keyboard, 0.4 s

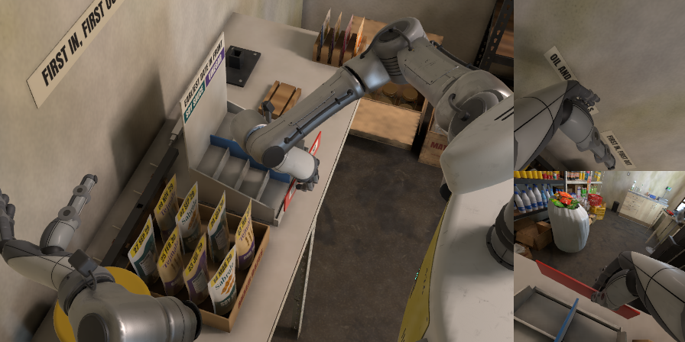R 104 1188 901, 2 95 30, 94 8 -34, 0, tips 17 42 134, 24 57 133, 7 56 132, -11 59 132. L -272 654 471, -9 -2 100, 97 -24 8, 104, tips 9 10 133, 25 -112 135, 7 -113 135, -11 -113 131. Base. Camera 1294, 0 79 61, 100 0 0

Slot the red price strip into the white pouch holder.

R> a14 f7 w3 k1 q2 j1
